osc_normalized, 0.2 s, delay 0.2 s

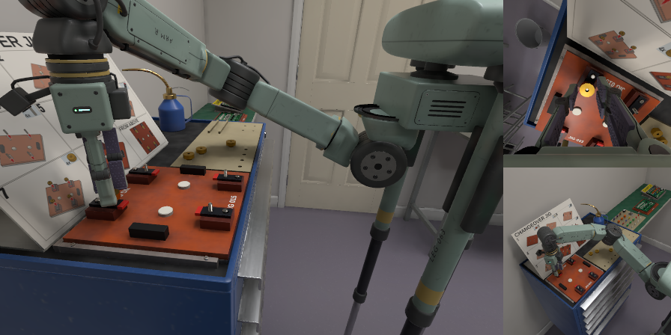R 689 272 66, 0 0 -100, 47 -88 0, 32. Base. Camera 448 582 260, 9 -90 -43, -99 -11 3

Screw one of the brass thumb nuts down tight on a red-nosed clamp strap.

[-0.001, -0.001, 0.002, -0.001, 0.001, 0.716, 0.46, 0.000, 0.000, 0.000]
